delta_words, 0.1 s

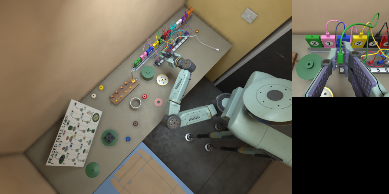R 138 1222 590, -58 59 57, 70 0 72, 12. Base. Camera 1440, 1 97 23, 100 -1 0

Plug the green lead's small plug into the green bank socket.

R left 38 down 7 near 34 tipaway 7 tipleft 7 close 12 B500500500
